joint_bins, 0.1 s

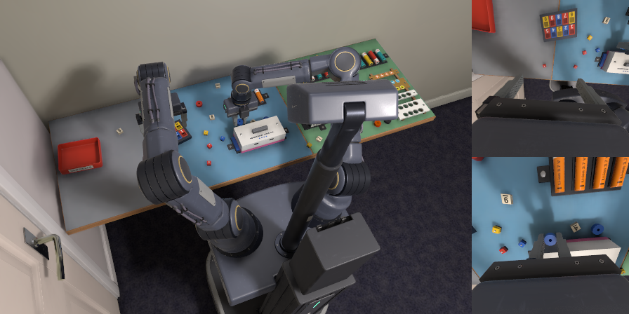R joints 6 56 53 95 -61 76 -111, 449 -11 48, 0 -1 -100, 0 -100 1, 23. L joints -22 0 -15 99 -20 83 9, 370 268 237, 0 0 -100, 0 -100 0, 110. Torso joints 429. Base. Camera -326 335 1202, 47 -21 -86, -35 -94 4

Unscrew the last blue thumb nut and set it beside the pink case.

128 130 126 129 125 125 129 24 128 128 128 128 128 128 128 255 128 128 128 128
